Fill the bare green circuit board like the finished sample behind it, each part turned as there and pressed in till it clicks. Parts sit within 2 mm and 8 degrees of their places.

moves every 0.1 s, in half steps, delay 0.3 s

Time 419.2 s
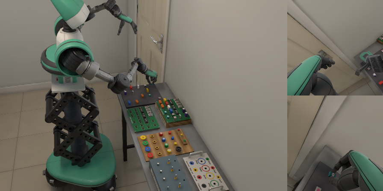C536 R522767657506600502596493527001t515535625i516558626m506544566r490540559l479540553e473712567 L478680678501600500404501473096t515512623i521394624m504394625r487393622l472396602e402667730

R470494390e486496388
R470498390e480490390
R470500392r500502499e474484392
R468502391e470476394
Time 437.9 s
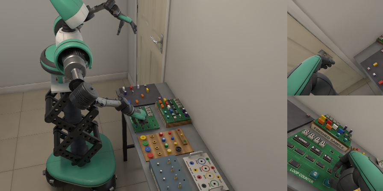C536 R502770552502600509596495529007t515532623i515565625m506543574r490540566l479539560e443672483 L477680679501600500404501473096t515512623i521394624m504394625r487393622l472396602e402667730

hold
R500520498t501492502
R502508500t501491502
R504496506
R504490514t501491502
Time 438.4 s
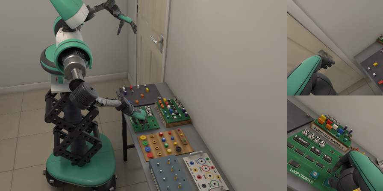C536 R503770552502600508595496529007t515532624i515565625m506543574r490540566l479539560e443672483 L477680679501600500404501473096t515512623i521394624m504394625r487393622l472396602e402667730

R502486530t501493501
R501482546498500498500t500502499
R503484566t499504499
R505488582498500498500
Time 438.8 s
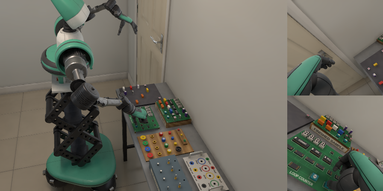C536 R503769553502600508596496529016t516524626i515565625m506543574r490540566l479539560e443672483 L478680678501600500404501473096t515512623i521394624m504394625r487393622l472396602e402667730

R505494596498502498500e541572535
R504496602498502498500e547578547
R504498608t500501500e549582559
R502500608498500498500e547580567
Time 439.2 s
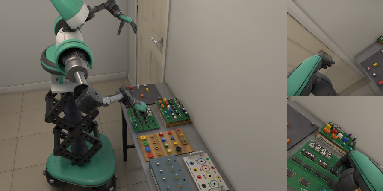C536 R504766567503600507596495529013t515527625i515565625m506543574r490540566l479539560e447680486 L478680678501600500404501473096t515512623i521394624m504394625r487393622l472396602e402667730

R504500608
R504500608498500498500
R504500608498502498500
R504500608498502498500
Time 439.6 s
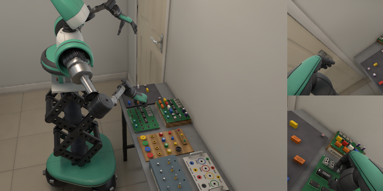C536 R505766589504600506596494528012t515527625i515565625m506543574r490540566l479539560e457696497 L478680678501600500404501473096t515512623i521394624m504394625r487393622l472396602e402667730

R504500604e533544597
R505500596498500498500e529532594
R503504582498500498500e521524582
R501508566498500498500e513520568
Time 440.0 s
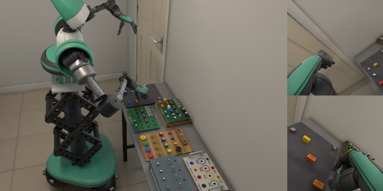C536 R506766611505600504596494527012t515528625i515565625m506543574r490540566l479539560e464709515 L478680678501600500404501473096t515512623i521394624m504394625r487393622l472396602e402667730

R501510548
R502510528
R502506512500502500500
R500504504
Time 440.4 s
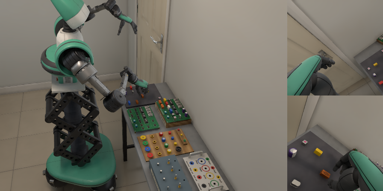C536 R507767626506600503596494527012t515528625i515565625m506543574r490540566l479539560e469715532 L478680678501600500404501473096t515512623i521394624m504394625r487393622l472396602e402667730

hold
hold
hold
R498506498
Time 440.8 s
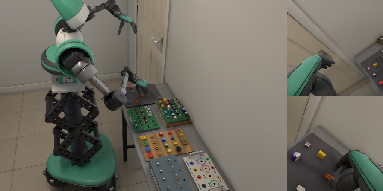C536 R507769629506600502596494526012t515528625i515565625m506543574r490540566l479539560e469716536 L478680678501600500404501473096t515512623i521394624m504394625r487393622l472396602e402667730

R498514496
R498520496
R500518498t500504499i500499500
R500516500t500506500i500497501
R500512500
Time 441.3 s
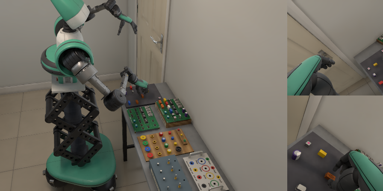C536 R507770629506600503596494526012t515528625i515565625m506543574r490540566l479539560e469717536 L478680678501600500404501473096t515512623i521394624m504394625r487393622l472396602e402667730

Rt500504500i500495500
Rt500505500i501493500
Rt500501500i501493500
Ri501494500
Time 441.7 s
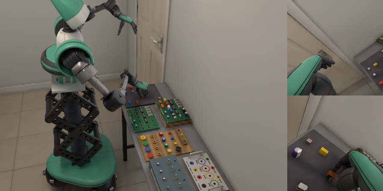C536 R507773629506600502596494526006t515533625i515563626m506543574r490540566l479539560e468718536 L478680678501600500404501473096t515512623i521394624m504394625r487393622l472396602e402667730

Rt501505498i501496498
Rt501511497i501493497m500500497r500501498l500501498
Rt501515495i501490495r500500497l501500497
R500494500m500500497
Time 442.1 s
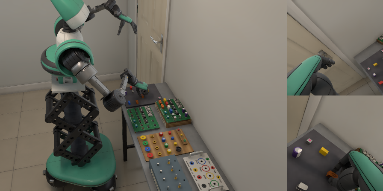C536 R507773629506600503596493526003t515532625i516558626m506544574r490540566l479539560e468718536 L478680678501600500404501473096t515512623i521394624m504394625r487393622l472396602e402667730

R500486500t501513496i502489496m500500497r500500497l501500497
R498478494i502488496m500500497r500500497
R492474484m500500497l500500498
R484474468m500500497r500500497l500500498
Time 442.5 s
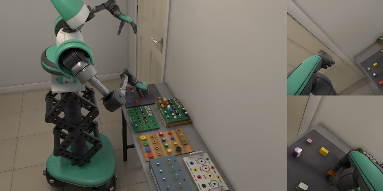C536 R507773629506600503596494526001t515535624i516558625m507544571r490540563l479539557e468718536 L478680678501600500404501473096t515512623i521394624m504394625r487393622l472396602e402667730

R479476450
R471480432m500500497r500501497l500501498e489478430
R463486417e481470418
R457494407m500500497l500501498e471466412
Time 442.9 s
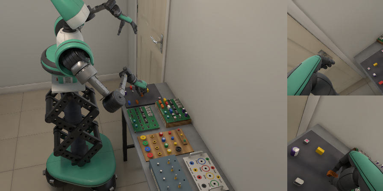C536 R505768624506600503596493526001t515535624i516558625m507544568r491540560l479539554e468716532 L478680678501600500404501473096t515512623i521394624m504394625r487393622l472396602e402667730

R457498405r499501498e463462411
R459504409e463460417
R463508415m500501498r499501499l500501499e463458425
R469512428e467460439
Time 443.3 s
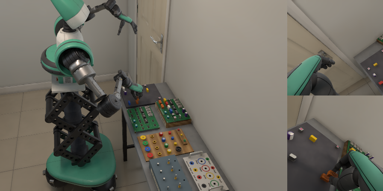C536 R497765607506600503596493526001t515535624i516558625m507544565r491541558l479540552e464711517 L478680678501600500404501473096t515512623i521394624m504394625r487393622l472396602e402667730

R475514444500502500500e473466456
R481516462r500502499
R488514478
R496510490
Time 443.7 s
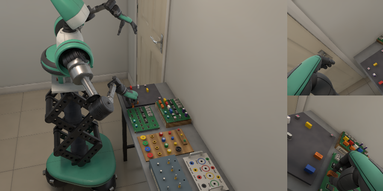C536 R490767591506600503596493526001t515535624i516558625m507545563r490542556l478541551e457703501 L478680678501600500404501473096t515512623i521394624m504394625r487393622l472396602e402668730

R500506496
R500502498
hold
hold
